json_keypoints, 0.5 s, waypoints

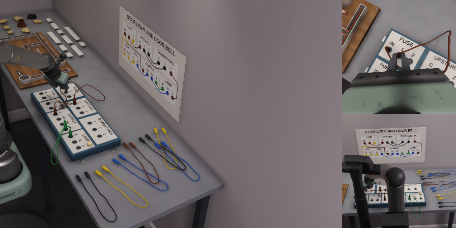R 414 215 71, 44 29 -85, 55 -84 0, 12. Base. Camera -154 -1389 1168, 49 64 -59, 83 -55 9
{"arm": {"points": [361.1, 180.1, 172.8, 405.5, 228.0, 70.8, 422.9, 201.6, 70.9]}, "base": [0.0, 0.0, 0.000]}

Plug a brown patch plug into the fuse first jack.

{"arm": {"points": [360.9, 180.4, 161.5, 408.5, 223.1, 59.5, 419.5, 206.4, 59.6]}, "base": [0.0, -0.2, 0.000]}
